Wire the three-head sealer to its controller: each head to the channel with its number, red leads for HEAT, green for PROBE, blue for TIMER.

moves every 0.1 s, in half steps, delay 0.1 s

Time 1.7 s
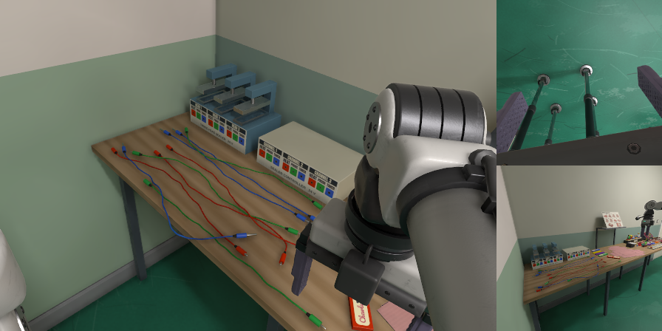C535 R534588307499600500582500443110e516544220

R500458500e500458500
R500460500e500460500
R500462500e500462500
R500464500e500462500
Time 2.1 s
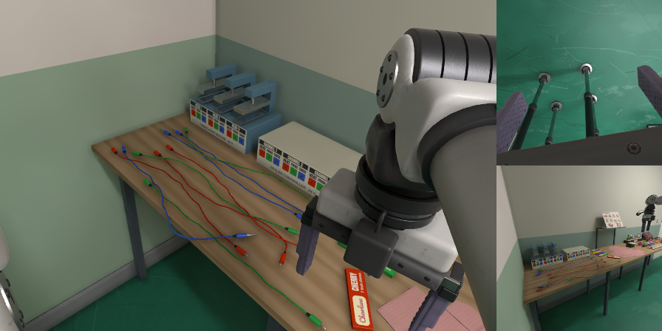C535 R534579307499600500582500443110e516535220

R500462500e500460500
R500460500e500460500
R500460500e500462500
R500468500e500464500
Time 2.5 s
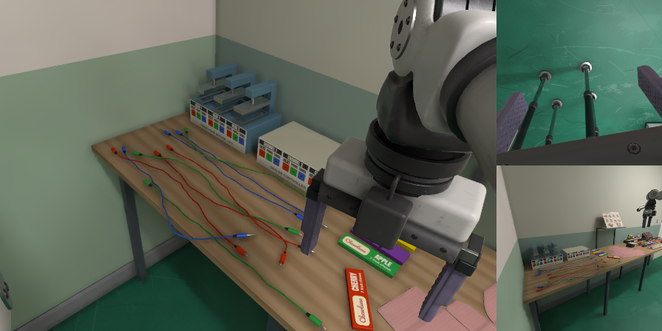C535 R534571307499600500582500443110e516527220

R500478500e501470497
R500490500e501484497
hold
hold
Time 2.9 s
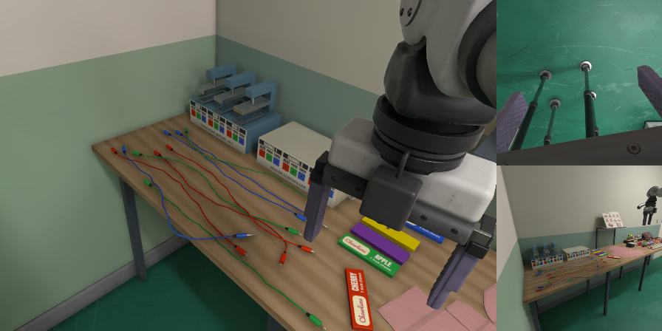C535 R534567307500600499582500443110e516520220

hold
hold
R500498500
B500502500
B501505498
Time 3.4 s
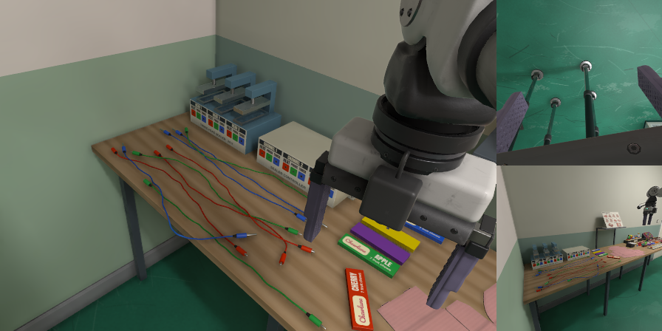C535 R534567307499600500582500443110e516521220

B503511497
B505516495
B506521494
B507525493
